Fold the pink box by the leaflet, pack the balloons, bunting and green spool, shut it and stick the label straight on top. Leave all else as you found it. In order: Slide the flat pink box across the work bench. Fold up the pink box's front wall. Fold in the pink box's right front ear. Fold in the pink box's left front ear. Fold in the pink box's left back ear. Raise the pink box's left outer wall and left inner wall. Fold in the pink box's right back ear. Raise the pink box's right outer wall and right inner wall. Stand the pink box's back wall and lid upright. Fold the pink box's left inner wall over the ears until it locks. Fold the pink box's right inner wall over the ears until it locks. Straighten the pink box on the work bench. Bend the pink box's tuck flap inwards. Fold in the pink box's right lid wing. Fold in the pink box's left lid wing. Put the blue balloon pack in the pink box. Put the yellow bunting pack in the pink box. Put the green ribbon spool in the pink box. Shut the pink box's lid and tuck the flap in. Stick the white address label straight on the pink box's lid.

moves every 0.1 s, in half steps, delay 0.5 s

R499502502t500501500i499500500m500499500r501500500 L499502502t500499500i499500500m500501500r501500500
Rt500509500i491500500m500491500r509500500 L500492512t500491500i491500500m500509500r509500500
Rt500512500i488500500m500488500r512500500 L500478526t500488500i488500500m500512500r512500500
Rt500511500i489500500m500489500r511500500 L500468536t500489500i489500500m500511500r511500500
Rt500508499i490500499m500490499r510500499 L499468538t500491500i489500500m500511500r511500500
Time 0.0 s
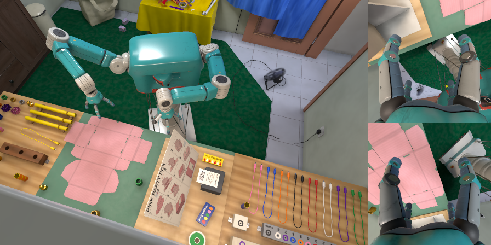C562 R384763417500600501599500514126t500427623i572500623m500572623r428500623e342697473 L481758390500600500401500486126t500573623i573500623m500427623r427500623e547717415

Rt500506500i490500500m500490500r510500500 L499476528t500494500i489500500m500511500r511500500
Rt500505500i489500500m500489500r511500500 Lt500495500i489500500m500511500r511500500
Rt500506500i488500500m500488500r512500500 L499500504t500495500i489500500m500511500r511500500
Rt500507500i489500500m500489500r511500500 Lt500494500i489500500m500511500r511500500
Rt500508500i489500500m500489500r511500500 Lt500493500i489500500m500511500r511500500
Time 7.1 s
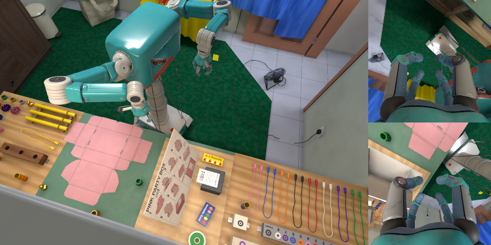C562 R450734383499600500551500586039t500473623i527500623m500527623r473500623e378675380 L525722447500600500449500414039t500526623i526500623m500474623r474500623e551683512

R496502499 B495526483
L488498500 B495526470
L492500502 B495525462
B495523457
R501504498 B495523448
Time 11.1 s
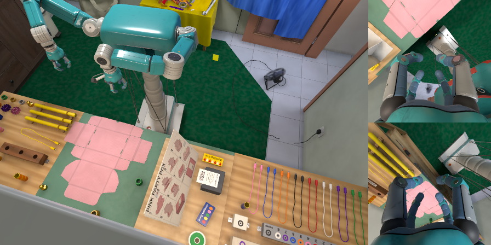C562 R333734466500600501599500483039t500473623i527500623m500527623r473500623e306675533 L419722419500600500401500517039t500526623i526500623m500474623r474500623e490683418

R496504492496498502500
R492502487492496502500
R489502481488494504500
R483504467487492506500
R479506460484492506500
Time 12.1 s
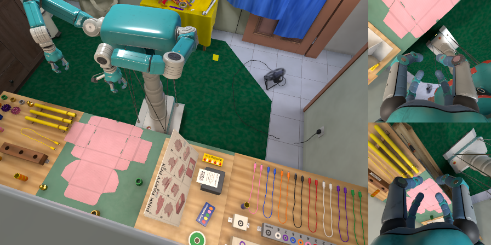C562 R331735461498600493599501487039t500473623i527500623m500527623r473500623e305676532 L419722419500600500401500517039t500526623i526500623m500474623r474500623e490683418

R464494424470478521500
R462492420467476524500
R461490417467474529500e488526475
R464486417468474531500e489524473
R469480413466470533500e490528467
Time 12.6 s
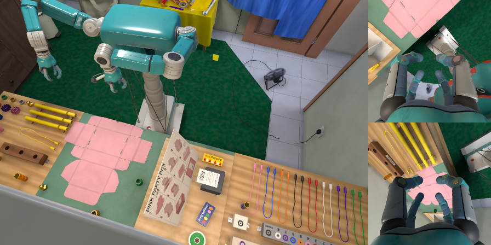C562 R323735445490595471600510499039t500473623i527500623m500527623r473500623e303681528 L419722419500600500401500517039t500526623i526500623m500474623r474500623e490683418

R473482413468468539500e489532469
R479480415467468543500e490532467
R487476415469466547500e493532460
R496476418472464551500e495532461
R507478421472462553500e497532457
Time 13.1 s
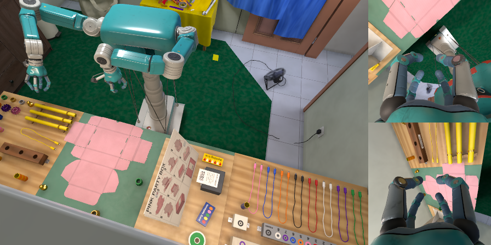C562 R312732421480579442593534515039t500473623i527500623m500527623r473500623e299689521 L419722419500600500402500517039t500526623i526500623m500474623r474500623e490683418

R518482426473462559500e499532458
R530486429474460562500e502532453
R544492433476458566500e504534454
R555496438477458568500e507532449
R567504446478458570500e509532451
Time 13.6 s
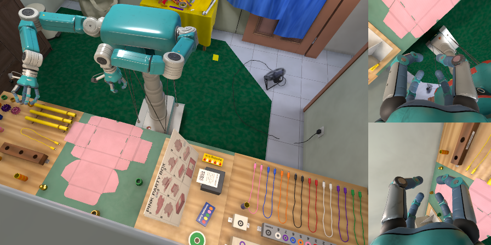C562 R308725397478549416563573526039t500473623i527500623m500527623r473500623e297697511 L419722419500600500402500517039t500526623i526500623m500474623r474500623e490683418

R576508454480458571500e512526453
R578514465481456569500e512526460
R576510478480456563500e510524471
R574512493482458560500e508518477
R569516504487458553500e505512484
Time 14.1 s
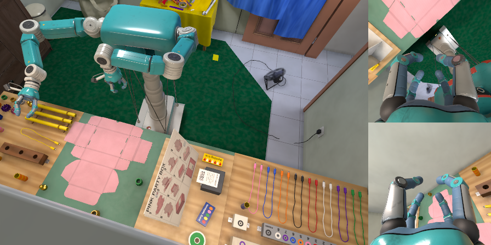C562 R318721377495518402502598518039t500473623i527500623m500527623r473500623e297706498 L419722419500600500402500517039t500526623i526500623m500474623r474500623e490683418

R563520513491458549500
R558534521499458549500
R553546525503458550500e505510489
R546558528510462550500e506514487
R534570529515466550500e507516486
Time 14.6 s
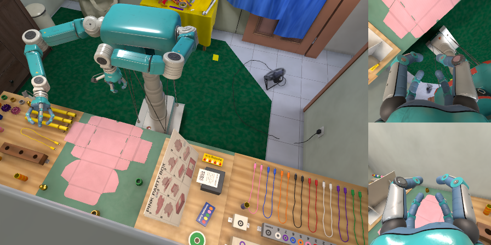C562 R340723369529506404443581488039t500473623i527500623m500527623r473500623e300713488 L419722419500600500401500517039t500526623i526500623m500474623r474500623e490683418

R517574528516470551500e507512486
R501574527519476551500e508514484
R488570526520482549500e507510486
R474566521520488549500e507506486
R464560519519494548500e507510490
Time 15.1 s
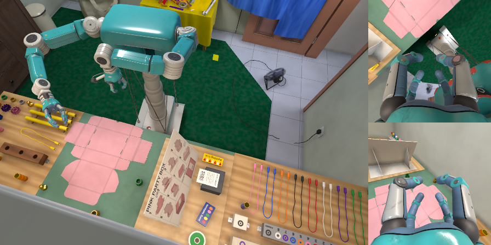C562 R356733374557526422422549460039t500473623i527500623m500527623r473500623e302716485 L419722419500600500402500517039t500526623i526500623m500474623r474500623e490683418

R456550516518498545500e507510490
R452544514518502543500e505508492
R449536512514504540500e505510492
R447526511514506538500e505506492
R450520510511508534500e504504493
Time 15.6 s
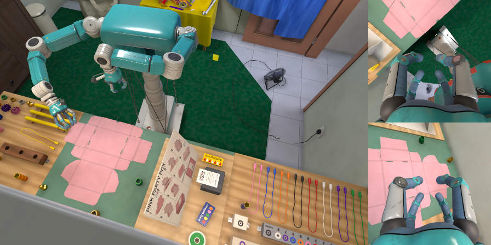C562 R355754381549564441416517449039t500473623i527500623m500527623r473500623e303719481 L419722419500600500402500517039t500526623i526500623m500474623r474500623e490683418

R456514509509508530500e504506493
R458510509509508527500e504506493
R464508507507508522500e504504493
R471504507505508518500e503502495
R477502506505506515500e502502497
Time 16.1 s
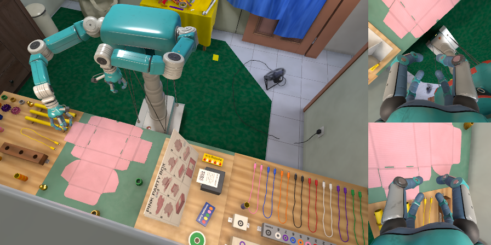C562 R341765384519585451413491451039t500473623i527500623m500527623r473500623e305722479 L419722419500600500402500517039t500526623i526500623m500474623r474500623e490683418

R482500505502504511500e501502498
R489500502503502507500
R495502504501502503500
hold
hold
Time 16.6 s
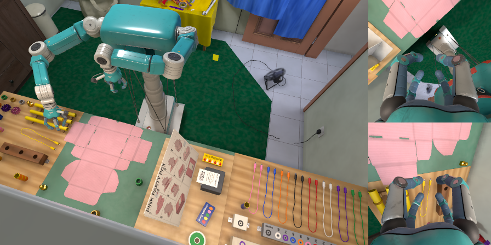C562 R329767386494590456414473456039t500473623i527500623m500527623r473500623e306723477 L419722419500600500402500517039t500526623i526500623m500474623r474500623e490683418

hold
R499540487 L509522472493514500500
R498580475 L518542440487526498500
R499600468502500501500 L522552426483530496500
R498598467 L523550429482532498500
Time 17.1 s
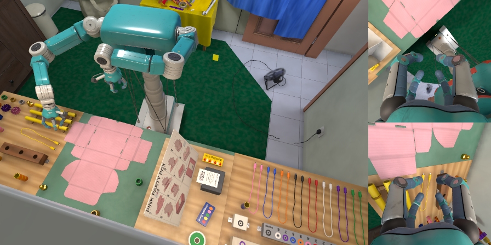C562 R326767386488590458415469458039t500473623i527500623m500527623r473500623e306723477 L419722419500600500402500517039t500526623i526500623m500474623r474500623e490683418

R497596472 L521548432482532498500
R498586475 L522548433482532498500
R498556484 L522550430482532498500
L522552430482532498500
L521548435482530498500
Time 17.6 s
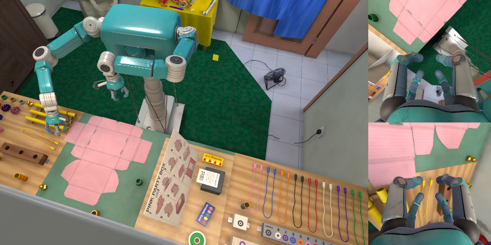C562 R326781381488590458415469458039t500473623i527500623m500527623r473500623e310730473 L422729408501600492405504532039t500526623i526500623m500474623r474500623e493687416

L521548435482532498500
L521552432482532498500
L521552432484530499500
L516556439487526498500
L512560441487522498500
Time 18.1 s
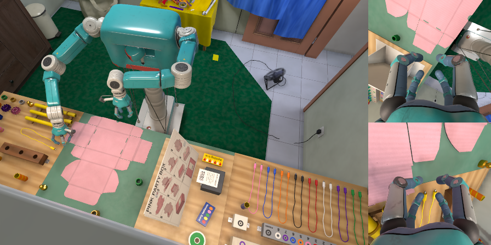C562 R325798375488590458415469458039t500473623i527500623m500527623r473500623e317738468 L428742388498597476419513558039t500526623i526500623m500474623r474500623e501694413

L507568445489518498500
L503572447491514499500
L497580453493510500500
L495584456496508499500
L491588458
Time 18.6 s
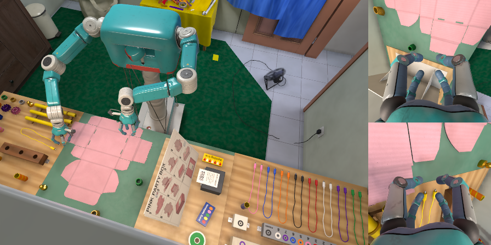C562 R325798376488590458415469458039t500473623i527500623m500527623r473500623e317738468 L434756370492593463439524575039t500526623i526500623m500474623r474500623e507702412

L489590459
L488590461
L488584463
L494556477
hold
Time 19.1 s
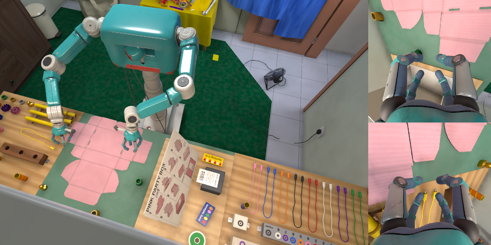C562 R325798376488590458415469458039t500473623i527500623m500527623r473500623e317738468 L435776356488590458449531580039t500526623i526500623m500474623r474500623e503714412

R502500501
L502500501
hold
hold
hold
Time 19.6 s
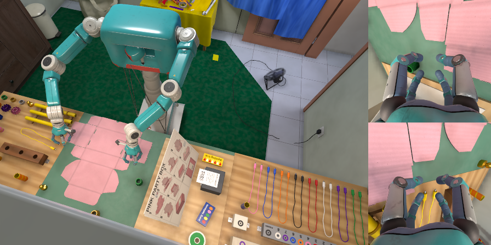C562 R325798375488590458415469458039t500473623i527500623m500527623r473500623e317738468 L432798346488590459450531581039t500526623i526500623m500474623r474500623e486729418

hold
Le505512503
hold
hold
hold
